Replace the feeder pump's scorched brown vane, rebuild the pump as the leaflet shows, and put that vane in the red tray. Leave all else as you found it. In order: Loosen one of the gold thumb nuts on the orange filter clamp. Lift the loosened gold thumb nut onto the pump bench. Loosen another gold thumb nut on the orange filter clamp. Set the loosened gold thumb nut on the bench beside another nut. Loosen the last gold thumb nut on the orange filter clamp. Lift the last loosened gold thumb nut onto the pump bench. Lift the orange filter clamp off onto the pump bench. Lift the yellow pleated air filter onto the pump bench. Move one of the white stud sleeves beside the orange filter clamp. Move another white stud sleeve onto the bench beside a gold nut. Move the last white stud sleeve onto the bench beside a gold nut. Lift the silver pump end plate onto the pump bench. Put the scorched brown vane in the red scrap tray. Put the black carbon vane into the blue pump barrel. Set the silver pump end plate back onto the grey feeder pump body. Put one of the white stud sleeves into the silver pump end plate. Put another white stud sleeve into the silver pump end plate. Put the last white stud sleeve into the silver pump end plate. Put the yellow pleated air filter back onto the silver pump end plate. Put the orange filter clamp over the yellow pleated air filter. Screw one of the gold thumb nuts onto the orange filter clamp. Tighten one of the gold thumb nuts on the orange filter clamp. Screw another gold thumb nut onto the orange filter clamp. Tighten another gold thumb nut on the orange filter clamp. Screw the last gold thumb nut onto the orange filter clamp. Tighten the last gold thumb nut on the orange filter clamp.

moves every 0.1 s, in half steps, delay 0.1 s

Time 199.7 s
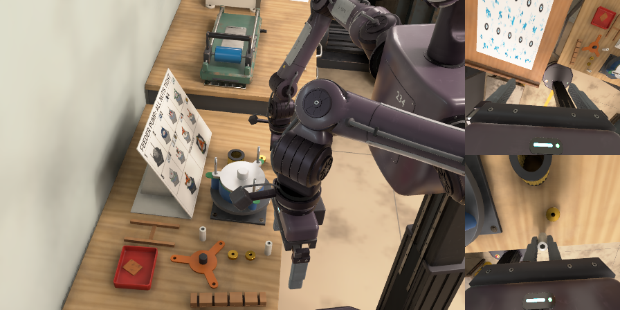C541 R550798589500600500511500599019e579661605 L533676391500600501486500599110e603604365

R488404478
R482402469
R478404461
R472406455
R468410450
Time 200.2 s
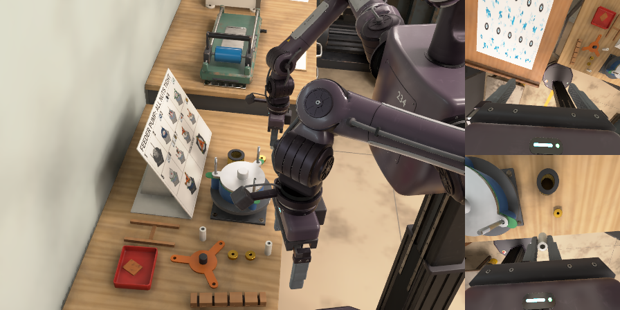C541 R545772582499600500511500599019e593652608 L533676391500600501486500599110e603604365

R466414446
R465424443
R465438443
R468462450
R478494464
